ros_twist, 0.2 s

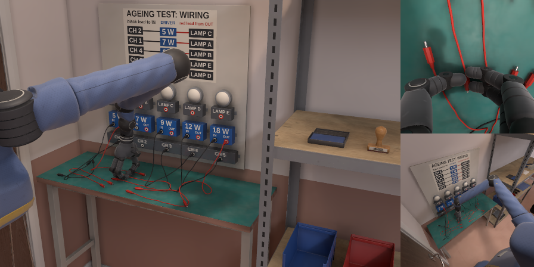R 767 -82 3, -1 9 -100, -96 27 4, 1, tips 0 -13 158, 15 5 159, -15 14 160. Base. Camera -706 -1167 817, 86 41 -32, 43 -90 0

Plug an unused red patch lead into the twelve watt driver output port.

twist: {linear: {x: 0.000, y: 0.003, z: 0.090}, angular: {x: 0.00, y: 0.00, z: 0.00}}
gripper: {position: 0.000}
thumb: {thumb_x: 0.000, thumb_y: -0.006, thumb_z: 0.007}
index: {index_x: 0.000, index_y: 0.005, index_z: 0.007}
middle: {middle_x: 0.000, middle_y: 0.006, middle_z: 0.003}
cmd_vel: {linear: {x: 0.000, y: 0.000}, angular: {z: 0.00}}
